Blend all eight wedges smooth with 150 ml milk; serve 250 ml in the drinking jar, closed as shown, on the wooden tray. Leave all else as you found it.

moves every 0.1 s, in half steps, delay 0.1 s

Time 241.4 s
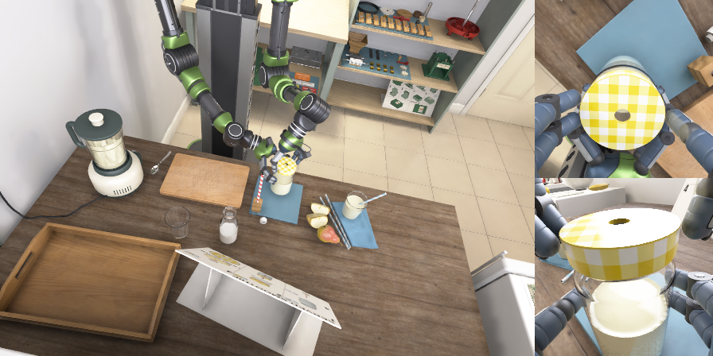C551 R543737438561526425422500437070t500458645i512546646m488546646e441685525 L543721437501600500429501430077t500548645i512453647m488453647e529690527

L500496500497382499500
L497496499497388499500
L497498499497402499500t500495500i500504500m500504500
L497498499496430499500
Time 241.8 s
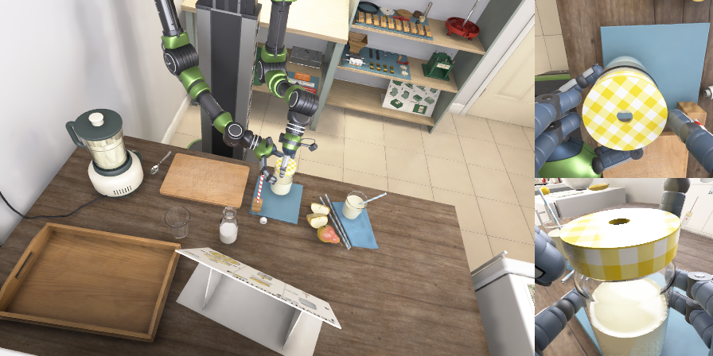C551 R543737438561526425422500437070t500458645i512546646m488546646e441685525 L543721436501600501476501403077t500548645i512453647m488453647e527691532

Lt500495500i500504500m500505500
Lm500502500
Lt500485498i500511499m500511499
L499498503t500473494i500520497m500520497
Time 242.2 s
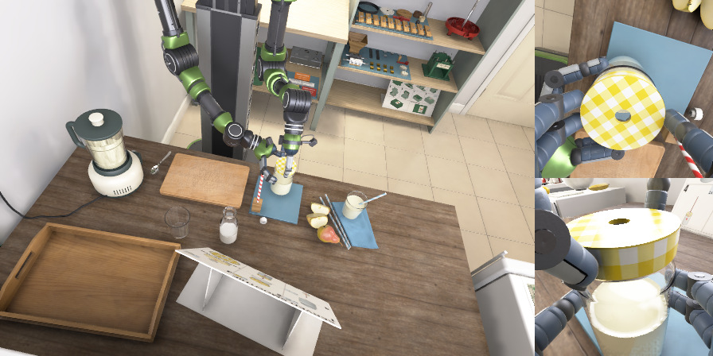C551 R543737438561526425422500437070t500458645i512546646m488546646e441685525 L543721436501600499499499400069t500543645i512457647m488457647e526690535

L499498503500506500500t500470493i500523496m500523496
L499498503500532500500t500477496i500518498m500518498
L497498505500562500500t500484498i500512499m500512499
L497498505500590500500t500490499i500508499m500508499
